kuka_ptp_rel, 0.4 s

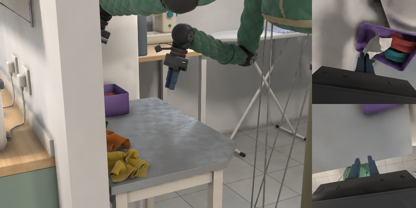R joints -8 26 -21 131 16 -97 23, 505 -204 102, 27 5 -96, 17 -99 0, 24. L joints 74 0 -93 78 46 -84 1, 831 -254 237, 47 9 -88, -87 -15 -47, 2. Torso joints 892. Base. Camera 1019 1442 560, -25 -92 -30, -96 27 -2

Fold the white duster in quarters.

L: PTP_REL {A1 -1.22, A2 -0.74, A3 -1.16, A4 -3.92, A5 -2.70, A6 3.18, A7 -0.81}
L: GRIP(0.0)
